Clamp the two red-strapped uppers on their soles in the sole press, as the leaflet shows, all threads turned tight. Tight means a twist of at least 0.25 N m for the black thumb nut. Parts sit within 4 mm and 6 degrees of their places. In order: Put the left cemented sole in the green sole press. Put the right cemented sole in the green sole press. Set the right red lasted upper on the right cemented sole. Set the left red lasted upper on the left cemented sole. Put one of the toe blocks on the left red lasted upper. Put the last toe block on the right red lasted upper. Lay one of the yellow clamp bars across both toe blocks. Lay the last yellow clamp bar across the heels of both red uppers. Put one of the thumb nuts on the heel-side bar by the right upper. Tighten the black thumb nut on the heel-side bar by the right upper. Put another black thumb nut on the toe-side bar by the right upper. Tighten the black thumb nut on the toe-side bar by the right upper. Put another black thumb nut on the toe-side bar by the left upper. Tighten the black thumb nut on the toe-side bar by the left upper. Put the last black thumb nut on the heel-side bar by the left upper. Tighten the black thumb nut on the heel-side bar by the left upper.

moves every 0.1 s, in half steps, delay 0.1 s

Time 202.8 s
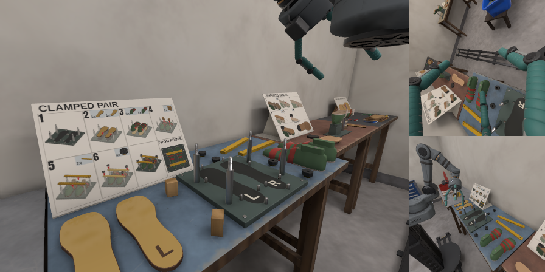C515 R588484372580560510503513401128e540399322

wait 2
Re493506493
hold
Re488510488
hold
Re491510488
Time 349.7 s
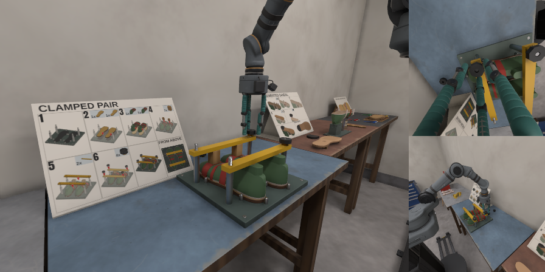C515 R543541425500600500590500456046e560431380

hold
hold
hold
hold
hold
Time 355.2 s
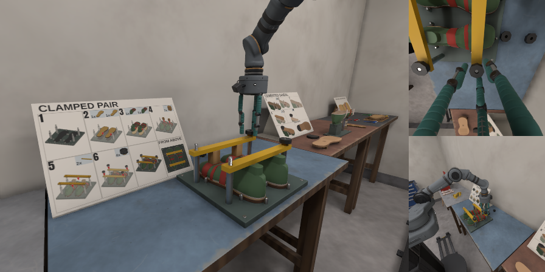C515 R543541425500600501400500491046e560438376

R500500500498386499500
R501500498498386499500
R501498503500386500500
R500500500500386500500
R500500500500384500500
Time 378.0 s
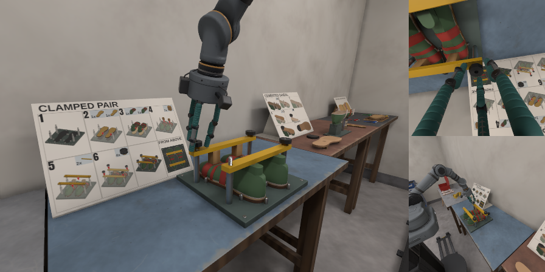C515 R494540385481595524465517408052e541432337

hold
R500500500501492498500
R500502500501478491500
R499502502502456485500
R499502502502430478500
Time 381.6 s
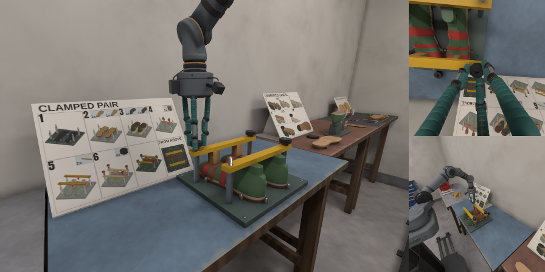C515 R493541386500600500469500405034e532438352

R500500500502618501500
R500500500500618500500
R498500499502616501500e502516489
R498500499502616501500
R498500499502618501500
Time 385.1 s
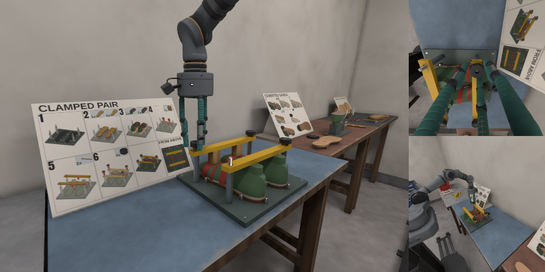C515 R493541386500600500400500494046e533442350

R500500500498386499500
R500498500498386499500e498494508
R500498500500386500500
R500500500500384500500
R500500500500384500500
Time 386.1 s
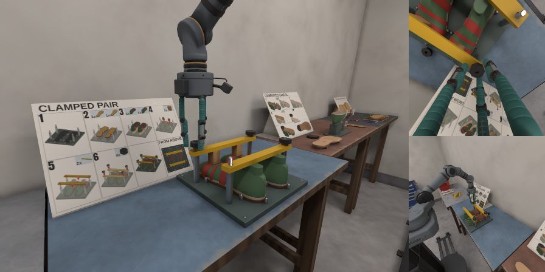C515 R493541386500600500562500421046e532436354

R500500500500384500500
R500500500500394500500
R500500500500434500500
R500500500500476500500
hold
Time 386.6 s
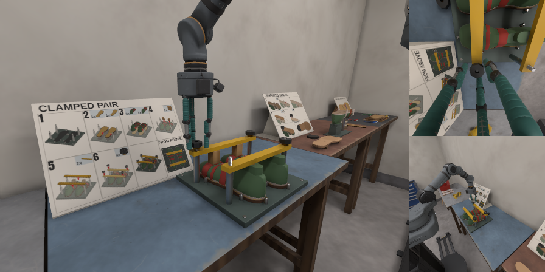C515 R493541386500600500599500484046e532433356

hold
R500500500500502500482
hold
hold
hold
hold
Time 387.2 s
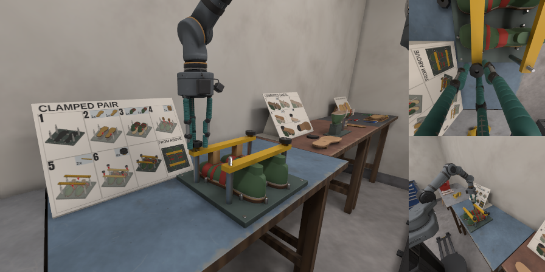C515 R493541386500600500599500483036e532433356

hold
hold
hold
R498500499500508500500
R498500499500548500504e500508493
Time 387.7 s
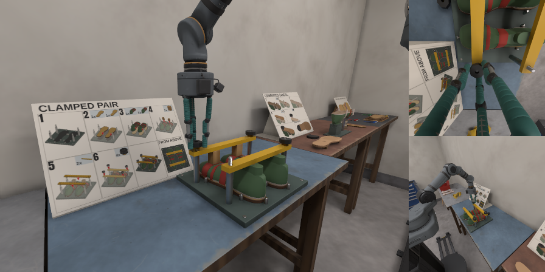C515 R493541386500600500598500483034e532433356

R498500499500592500500
R498500499500612500500
R498500499500616500500
R498500499500614500500e502512489
R498500499500614500500
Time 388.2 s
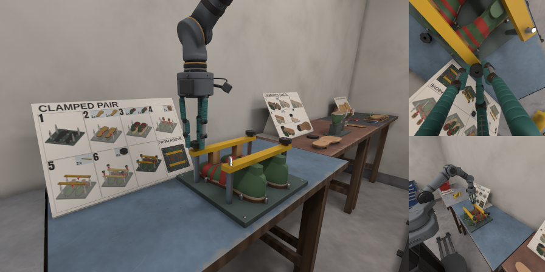C515 R493541386500600500548500412034e532436354

R498500499500616500500
R498500499500616500500
R498500499500614500500e504512490
R500500500502616501500
R500500500502616501500
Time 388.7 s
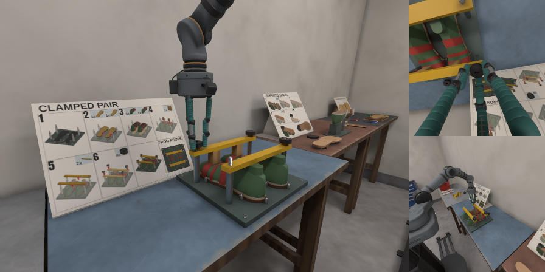C515 R493541385500600500445500417034e533439352

R499500502500614500500e504514493
R499500502502614501500
R500500500502616501500
R500500500500616500500
R500500500502616501500e505514489
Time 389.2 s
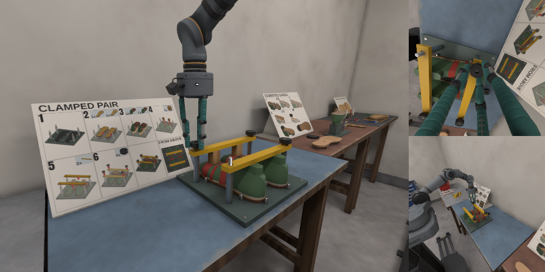C515 R493541385500600500401500511035e533443350

R500500500502614501500
R500500500500614500500
R502500501500616500500
R502500501500616500500e504518493
R502500501501614498500
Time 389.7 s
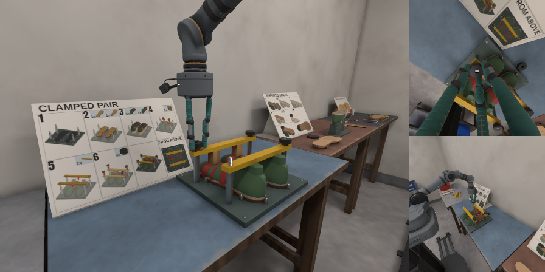C515 R493541386500600499464500593035e534447348

R500500500501614498500
R501500498500616500500
R501500498500608500500
R501500498501566498500
R501500498500524500500
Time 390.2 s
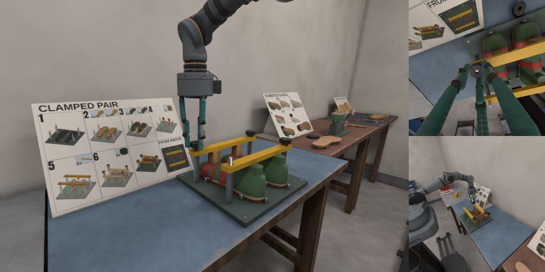C515 R493541386500600500560500580035e535450347

R501500498500504500500
hold
R501500498500498500511
hold
hold
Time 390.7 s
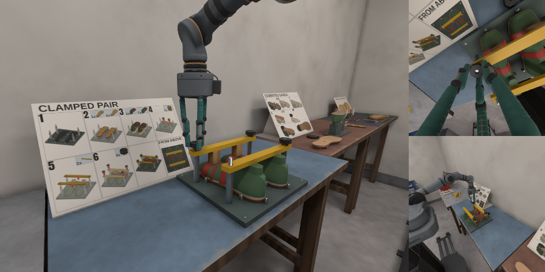C515 R493541386500600500564500577036e535450347

hold
R499498502500492500500
R499500502500452500500e498498503
R500500500500410500500
R500498500500390500500
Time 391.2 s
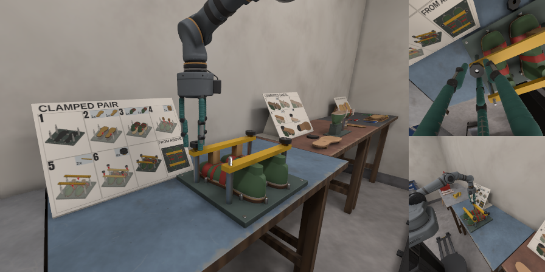C515 R493541386500600500543500591046e534449348

R500498500500384500500
R500500500500384500500e497490505
R500500500500386500500
R500500500500386500500
R499500502500384500500
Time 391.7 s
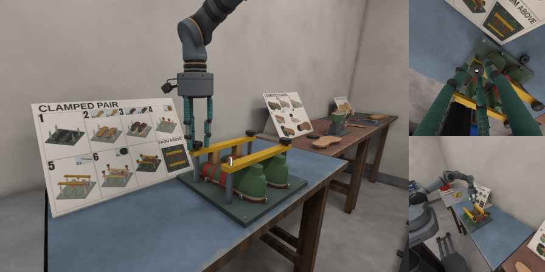C515 R493541385500600500440500580046e534445349

R500500500500384500500
R500500500500386500500e501488503
R500498500500386500500
R501500498498386499500
R499500502498386499500
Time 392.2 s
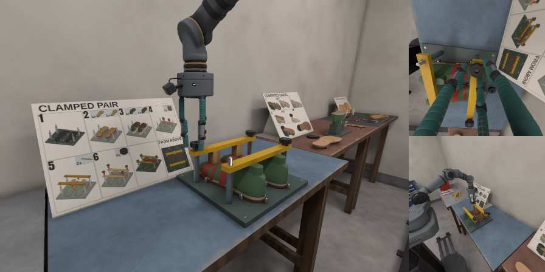C515 R493541385500600500401500483046e533441351

R502500501500386500500e499490506
R500500500500384500500
R501498498500384500500
R499500502500386500500
R501500503498386499500e500492507
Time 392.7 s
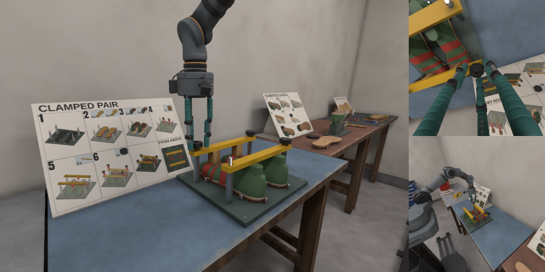C515 R493541385500600500470500405046e533437353

R500500500498386499500
R499500497500386500500
R500500500500384500500
R500500500500384500500
R500500500500386500500e499492506
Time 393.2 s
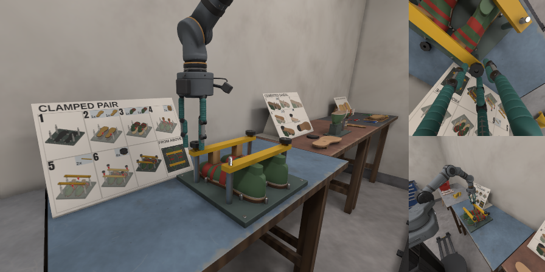C515 R493541386500600500570500429046e532435355

R500498500500394500500
R500500500500434500500
R500500500500476500500
hold
hold
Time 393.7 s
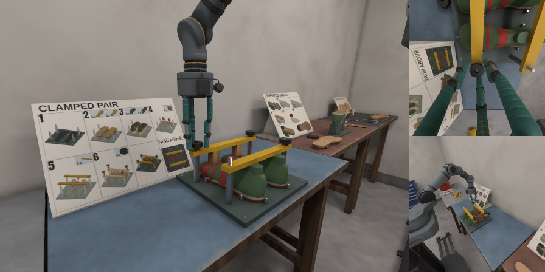C515 R493541386500600500599500484046e532433356

R500500500500502500482
hold
hold
hold
hold
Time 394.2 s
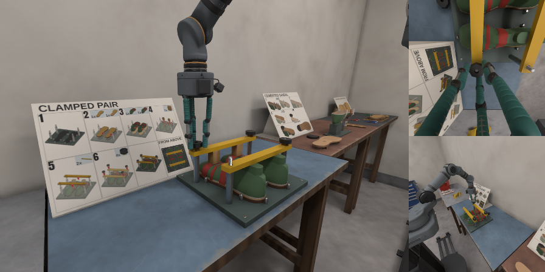C515 R493541385500600500599500483036e532434356

hold
hold
hold
R499500502500508500500
R499500502500548500500
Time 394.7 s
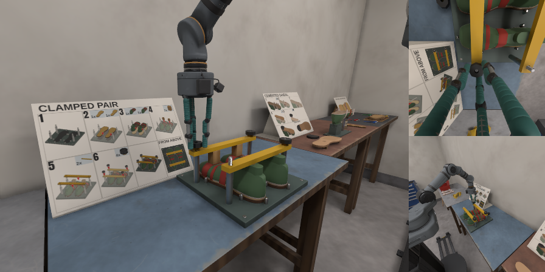C515 R493541385500600500598500483035e532434356

R499500502500592500500
R499500502500612500504e503514488
R499500502500616500500
R499500502500616500500
R499500502500616500500
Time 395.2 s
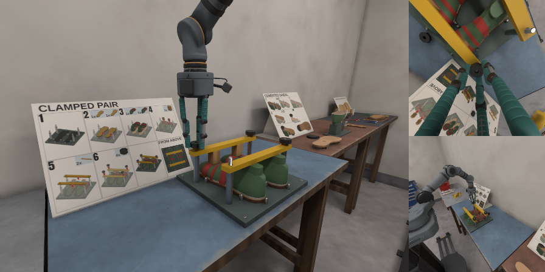C515 R493541385500600500548500412035e532436354

R500500500500614500500
R500500500500614500500
R500500500500616500500e504514490
R502500501500616500500
R502500501500614500500
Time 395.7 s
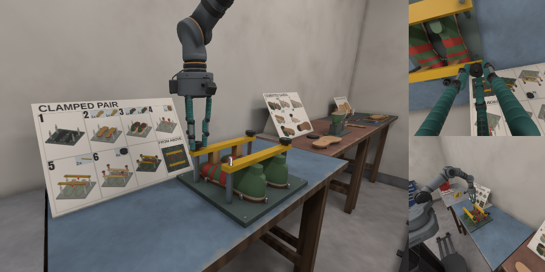C515 R493541386500600500444500417035e533440352

R502500501500616500500
R500500500500616500500e504518490
R501500498500614500500
R501500498500614500500
R501500498500616500500
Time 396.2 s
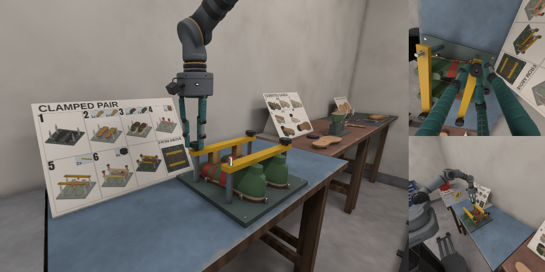C515 R493541386500600500401500511035e533443350

R501500498500616500500
R501500498500614500500
R501500498500614500500e506518490
R501500498500616500500
R501500498500616500500
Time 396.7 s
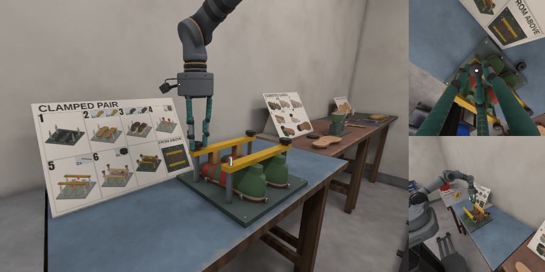C515 R493541386500600500464500593035e534447348

R500500500500614500500
R498500499500614500500
R498500499500608500500
R498500499500568500500
hold
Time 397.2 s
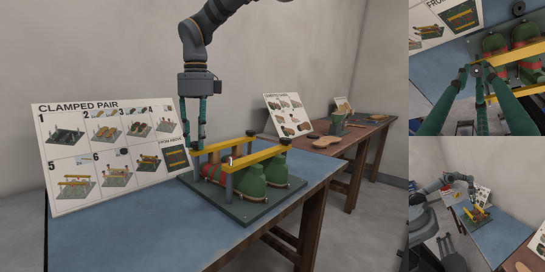C515 R493541386500600500561500580035e535450347

hold
hold
R498500499500500500511
hold
hold
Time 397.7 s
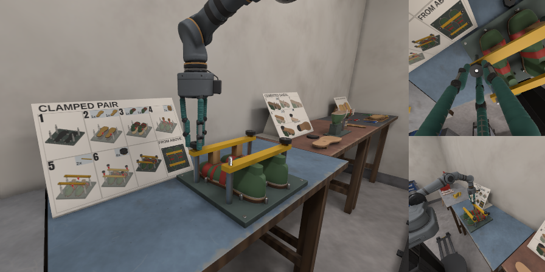C515 R493541385500600500564501577040e535450347

hold
hold
hold
R502500501500474500500
R502500501500428500500e503496499
R500500500500396500500
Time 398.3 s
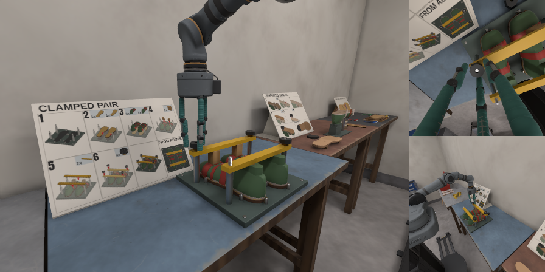C515 R493541386500600500551500586046e535449347

R500500500501386498500
R500500500500384500500
R500500500500384500500
R500498500500386500500
R500498500500386500500e498490503
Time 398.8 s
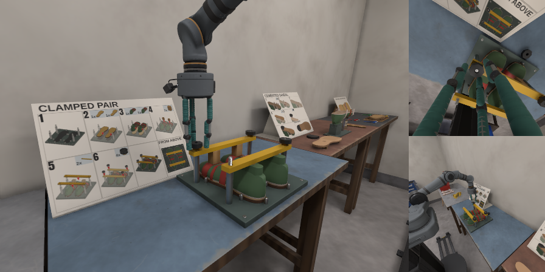C515 R493541386500600500449500586046e534445349

R500500500500384500500
R500500500500384500500
R500500500498386499500
R499500502498386499500
R500500500500386500500e497494505
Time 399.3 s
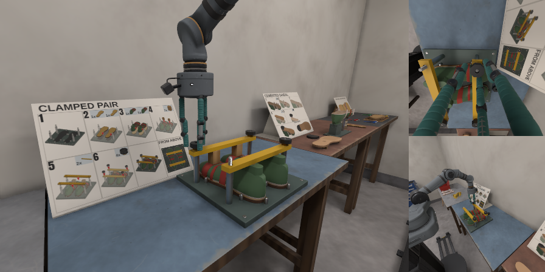C515 R493541386500600500400500494046e533441351

R500498500500386500500
R501498498500384500500
R500500500498384499500
R499502502498386499500
R499500502500386500500
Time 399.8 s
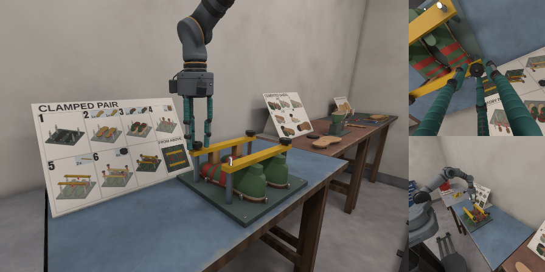C515 R493541386500600500459500409046e532438352

R501498498500386500500e500492504
R501498498500386500500
R500500500498384499500
R501500503498384499500
R502502501500386500500
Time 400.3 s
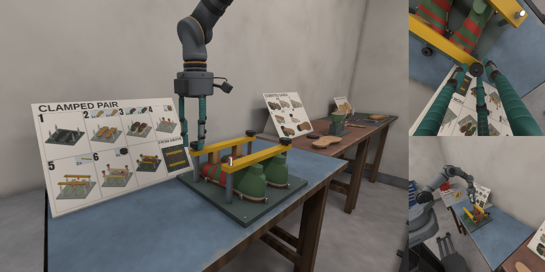C515 R493541386500600500562500422046e532435355

R501500498500386500500e500492504
R499498497500412500500
R498500499500458500500
hold
R501500503500500500500
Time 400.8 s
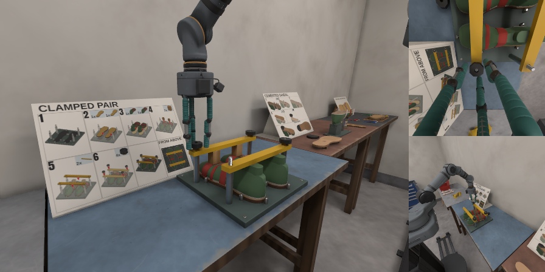C515 R493541385500600500599500484046e532434355

hold
hold
R500500500500500500482
hold
hold
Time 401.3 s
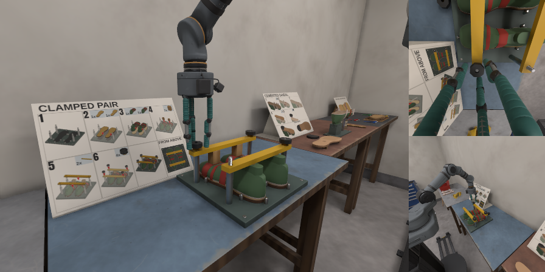C515 R493541386500600500599500484042e532434356

hold
hold
hold
hold
hold
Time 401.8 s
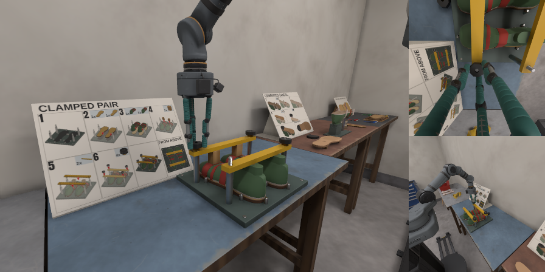C515 R493541386500600500599500484035e532434356

R500500500500526500500
R500500500500572500500
R500500500500604500500
R500500500500614500500e502512489
R500500500500616500500
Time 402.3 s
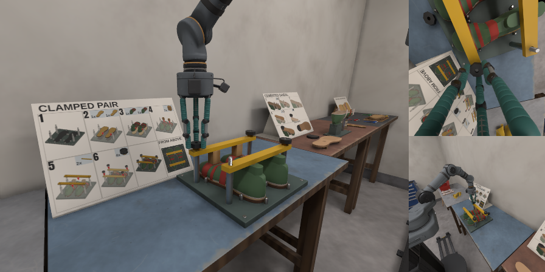C515 R493541386500600500574500433035e532435354

R500500500500616500500
R500500500500614500500
R501500498500614500500
R501500498500616500500e506514487
R501500498500616500500
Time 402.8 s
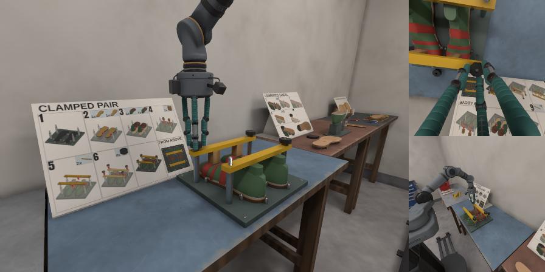C515 R493541386500600500474500403035e533439352

R501500498500614500500
R501500498500614500500
R501500498502616501500
R498500499502616501500e501516491
R498500499500614500500
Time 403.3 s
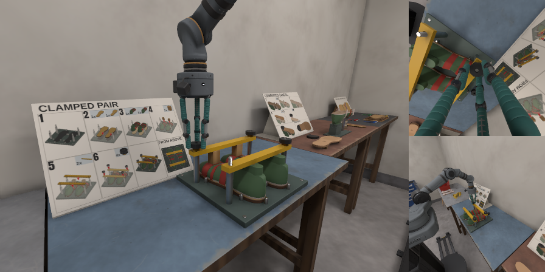C515 R493541386500600500402500479035e533442350

R498500499502614501500
R498500499502614501500
R498500499500616500500e506516490
R498500499500616500500
R498500499500614500500
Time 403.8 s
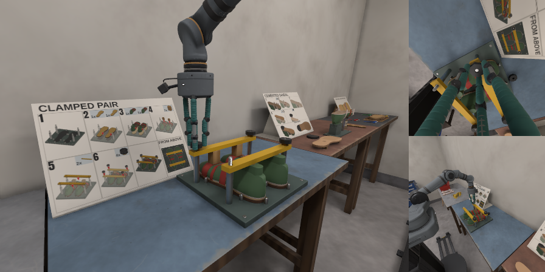C515 R493541386500600499436500577035e534446349

R500500500500614500500
R500500500500616500500
R500500500500616500500e504520493
R500500500501616498500
R500500500501588498500
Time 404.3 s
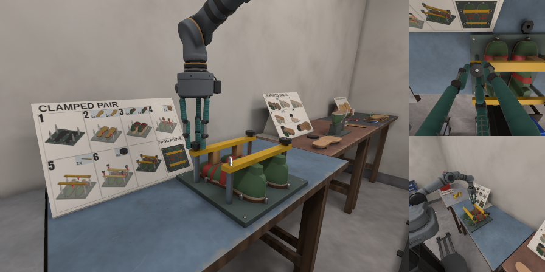C515 R493541385500600500538500592035e535450347

R500500500500542500500
hold
hold
R500500500500500500511
hold
